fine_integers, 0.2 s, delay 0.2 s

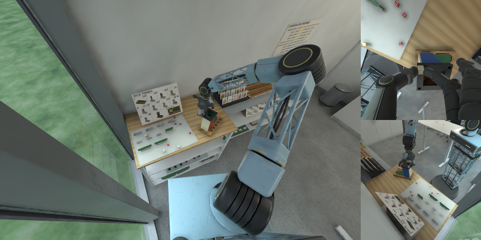R 706 -54 239, 5 -6 -100, 71 -70 8, 9, tips 0 -18 174, 30 95 176, 0 15 176, -30 95 176. Camera 14 196 1087, 60 -6 -80, -10 -100 0
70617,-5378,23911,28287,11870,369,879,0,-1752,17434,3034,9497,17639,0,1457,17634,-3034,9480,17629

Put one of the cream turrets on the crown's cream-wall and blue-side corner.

70632,-5370,23975,28275,11871,382,1018,0,-1864,17438,3034,9500,17559,0,1579,17651,-3034,9472,17636
